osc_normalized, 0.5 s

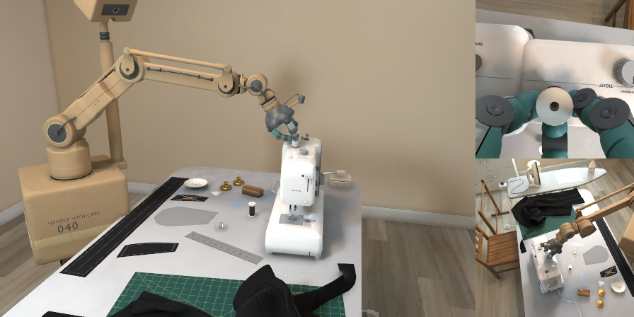R 530 673 333, 34 45 -83, 44 -85 -28, 13, tips 0 -21 119, 18 10 121, -8 5 115. Camera 1688 -200 732, -83 47 -32, 49 87 -1

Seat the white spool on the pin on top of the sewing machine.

[0.000, 0.000, 0.000, 0.000, 0.000, 0.000, 0.74, 0.000, -0.039, 0.013, 0.057, 0.048, 0.020, -0.006, 0.025, -0.004]
